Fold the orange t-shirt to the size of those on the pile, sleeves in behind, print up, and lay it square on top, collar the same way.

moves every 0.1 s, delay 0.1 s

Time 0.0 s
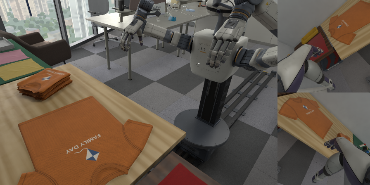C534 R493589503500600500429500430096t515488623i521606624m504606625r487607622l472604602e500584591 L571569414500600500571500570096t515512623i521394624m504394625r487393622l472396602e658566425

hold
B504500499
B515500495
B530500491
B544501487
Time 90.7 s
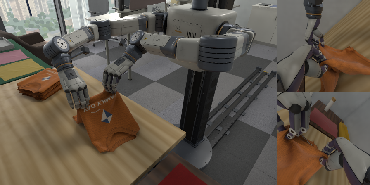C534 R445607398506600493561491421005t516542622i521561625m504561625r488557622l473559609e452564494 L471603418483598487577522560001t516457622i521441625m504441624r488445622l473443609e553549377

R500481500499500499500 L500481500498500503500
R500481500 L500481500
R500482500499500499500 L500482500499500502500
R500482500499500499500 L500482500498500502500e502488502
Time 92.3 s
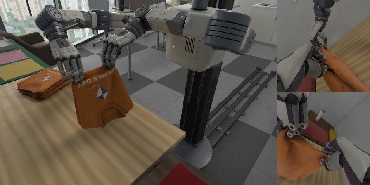C534 R445579398511598484558481421004t516542622i521561625m504561625r488557622l473559609e452554496 L470575418471593478574536557001t516457622i521441625m504441624r488445622l473443609e557535379

R500482500498501499500 L501483500
R500482500498501499500 L501483500498500502500
R500482500498501498500 L501482500498500502500
R499482500498501498500 L500482501498500503500
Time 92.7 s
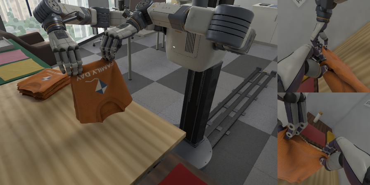C534 R445572398513597482556478420004t516542622i521561625m504561625r488557622l473559609e452551496 L471568418468592476572540556001t516457622i521441625m504441624r488445622l473443609e558532379

R500487500 L500487500
hold
hold
hold
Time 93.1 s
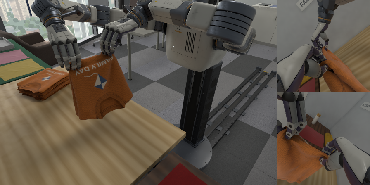C534 R445567398514597480555476420004t516542622i521561625m504561625r488557622l473559609e452549496 L471564418466591475572542556001t516457622i521441625m504441624r488445622l473443609e558530380

hold
hold
hold
B500500499
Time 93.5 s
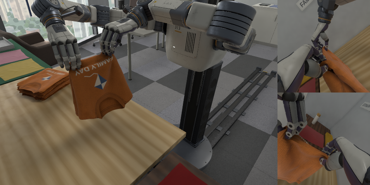C534 R445567398514597480555476420004t516542622i521561625m504561625r488557622l473559609e452549496 L471564418466591475572542556001t516457622i521441625m504441624r488445622l473443609e558530380

B500500491
B501500475
B501501458
B502501444
